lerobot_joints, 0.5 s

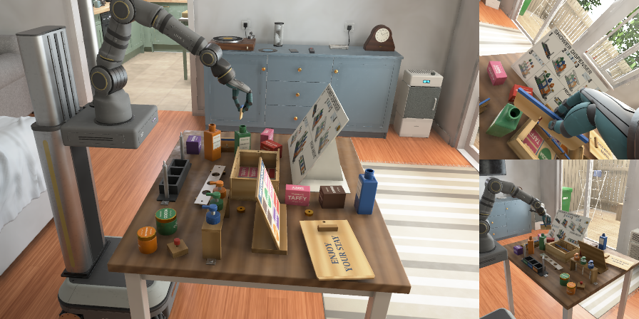R joints 16 17 11 106 8 21 -17, 546 -30 231, -1 -1 -100, 100 6 -1, 0, tips 13 33 104, 18 46 105, 3 45 105. Torso joints 577. Base. Camera 649 -1364 692, -7 89 -44, 100 9 1
{"j1.pos": 16.5, "j2.pos": 16.6, "j3.pos": 10.6, "j4.pos": 106.4, "j5.pos": 7.7, "j6.pos": 21.3, "j7.pos": -16.9, "grip.pos": 0, "thumb_x.pos": 13.1, "thumb_y.pos": 32.7, "thumb_z.pos": 104.2, "index_x.pos": 17.7, "index_y.pos": 45.5, "index_z.pos": 105.3, "middle_x.pos": 3.4, "middle_y.pos": 45.4, "middle_z.pos": 105.2, "t1.pos": 576.9, "forward.pos": 0.0, "left.pos": 0.0, "turn_left.pos": 0.0}

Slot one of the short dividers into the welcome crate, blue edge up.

{"j1.pos": -16.5, "j2.pos": 20.9, "j3.pos": -27.4, "j4.pos": 105.0, "j5.pos": -19.1, "j6.pos": 17.9, "j7.pos": 42.7, "grip.pos": 1, "thumb_x.pos": 13.6, "thumb_y.pos": 42.4, "thumb_z.pos": 100.4, "index_x.pos": 17.2, "index_y.pos": 40.4, "index_z.pos": 102.9, "middle_x.pos": 4.1, "middle_y.pos": 42.4, "middle_z.pos": 103.2, "t1.pos": 576.8, "forward.pos": 0.0, "left.pos": 0.1, "turn_left.pos": 0.0}
